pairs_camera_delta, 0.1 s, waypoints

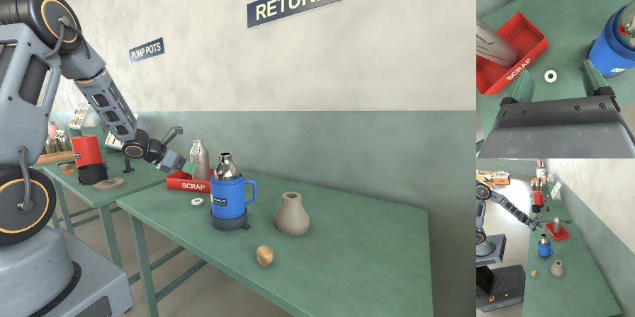R -184 28 773, 69 39 61, 59 18 -78, 82. Camera 399, -4 -96 -26

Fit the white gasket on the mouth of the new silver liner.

position x=-18 y=+37 z=+24 rotation rx=-0.3 ry=-3.5 rz=-0.4
